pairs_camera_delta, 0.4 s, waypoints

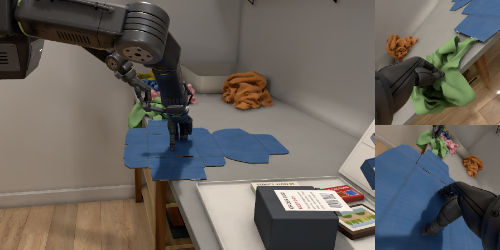R -35 52 1150, -2 95 31, 15 -31 94, 81, tips 13 -11 102, 18 89 104, 3 91 105, -11 90 102, -24 88 86. L -179 -75 1508, -5 96 28, -99 -1 -12, 0, tips 28 -52 99, 18 -56 106, 4 -44 104, -11 -44 103, -23 -46 92. Base. Camera 390, 3 -96 -28

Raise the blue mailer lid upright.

R: position x=+0 y=+14 z=+1 rotation rx=-0.2 ry=-0.3 rz=+0.1 grip=-10 thumb thumb_x=-5 thumb_y=+6 thumb_z=+1 index index_x=+0 index_y=+0 index_z=+0 middle middle_x=+1 middle_y=-13 middle_z=+3 ring ring_x=+0 ring_y=+0 ring_z=+0 | L: position x=+0 y=-6 z=+15 rotation rx=+0.2 ry=-0.8 rz=-0.1 grip=+1 thumb thumb_x=-11 thumb_y=-16 thumb_z=-10 index index_x=-1 index_y=+20 index_z=-7 middle middle_x=+0 middle_y=+5 middle_z=-3 little little_x=+0 little_y=+0 little_z=+0 | base forward=+0 left=+0 turn_left=+0.0
